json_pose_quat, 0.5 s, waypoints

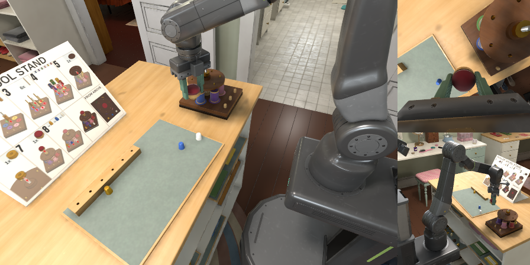R 513 -13 136, 0 1 -100, -50 -87 -1, 46. Base. Camera 225 498 541, 34 -62 -71, -90 -42 -6
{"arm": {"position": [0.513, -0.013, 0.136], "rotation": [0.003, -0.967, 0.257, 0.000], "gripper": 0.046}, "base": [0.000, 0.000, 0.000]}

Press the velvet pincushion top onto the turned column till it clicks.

{"arm": {"position": [0.535, -0.120, 0.173], "rotation": [0.001, -0.991, 0.133, -0.001], "gripper": 0.036}}
